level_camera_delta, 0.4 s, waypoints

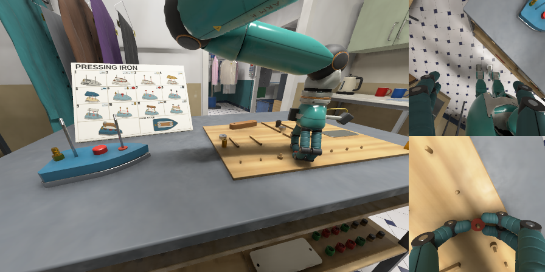R 264 203 334, -2 100 -3, -27 -3 -96, 16, tips 0 -18 129, 12 15 131, -12 15 131. L -277 -96 -71, 0 100 0, 62 0 78, 126, tips 0 75 145, 12 -74 147, -12 -74 147. Base. Head -52 23. Camera 211, 0 39 92, 100 0 0

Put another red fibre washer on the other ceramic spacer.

R500501499500500500495t500502499i500497499m500497499 L500500500 B500500500 E501500
